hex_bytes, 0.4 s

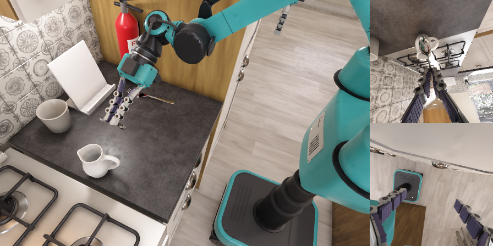R 419 446 888, 0 100 0, 41 0 91, 116. L -155 458 381, -44 64 -63, 84 6 -53, 6. Camera 661, 5 78 63, 100 -7 0

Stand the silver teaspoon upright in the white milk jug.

8027FB7FF80080080000062371AA058875278E7FF5
